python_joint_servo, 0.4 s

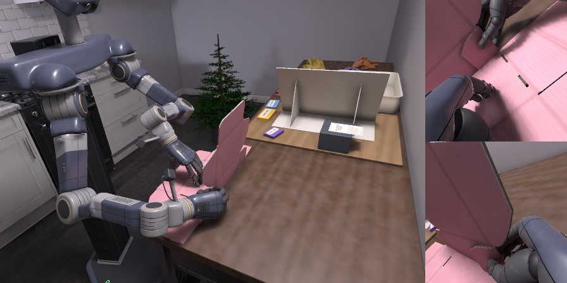R joints 70 31 -52 77 92 -73 -1, 513 -247 47, 2 91 -40, 100 -2 0, 1, tips 17 43 121, 18 60 124, 4 57 124, -12 56 122, -28 58 109. L joints -9 50 -72 93 17 -89 61, 390 -151 17, -1 0 -100, -91 41 1, 96, tips 15 13 123, 21 -106 124, 4 -107 125, -13 -107 122, -28 -104 102. Torso joints 565. Base. Camera 640 -878 587, -16 86 -49, 99 14 -8
right.servo_j([1.216, 0.543, -0.903, 1.345, 1.603, -1.266, -0.018])
right.gripper.move(0.001)
right.move_thumb(0.017, 0.043, 0.121)
right.move_index(0.018, 0.060, 0.124)
right.move_middle(0.004, 0.057, 0.124)
right.move_ring(-0.012, 0.056, 0.122)
right.move_little(-0.028, 0.058, 0.109)
left.servo_j([-0.156, 0.878, -1.250, 1.623, 0.291, -1.551, 1.060])
left.gripper.move(0.096)
left.move_thumb(0.015, 0.013, 0.123)
left.move_index(0.021, -0.106, 0.124)
left.move_middle(0.004, -0.107, 0.125)
left.move_ring(-0.013, -0.107, 0.122)
left.move_little(-0.028, -0.104, 0.102)
torso.move(0.565)
base.move(0.000, 0.000, 0.000)

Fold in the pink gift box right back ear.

right.servo_j([1.224, 0.541, -0.902, 1.346, 1.604, -1.278, -0.020])
right.gripper.move(0.010)
right.move_thumb(0.017, 0.038, 0.121)
right.move_index(0.021, 0.065, 0.124)
right.move_middle(0.004, 0.062, 0.124)
right.move_ring(-0.012, 0.062, 0.122)
right.move_little(-0.028, 0.064, 0.109)
left.servo_j([-0.166, 0.870, -1.235, 1.555, 0.372, -1.539, 1.022])
left.move_thumb(0.015, 0.012, 0.123)
left.move_middle(0.006, -0.101, 0.129)
torso.move(0.564)
